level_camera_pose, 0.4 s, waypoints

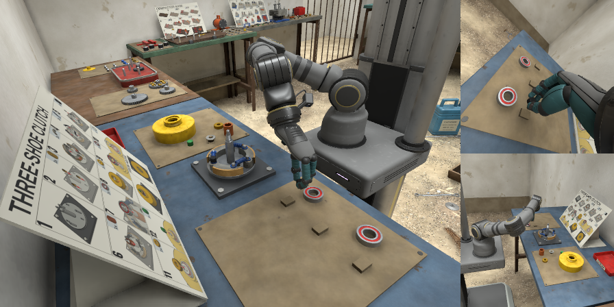R 112 346 424, 0 100 -1, 28 -1 -96, 7, tips 12 29 104, 20 48 106, 6 49 105. Base. Camera 405, -4 54 84, 100 8 0
R528586356500600499528499404007t500500500i500500500m500500500 B500500500

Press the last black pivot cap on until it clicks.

R511581374499600500558500419000t501511497i499494498m500495498
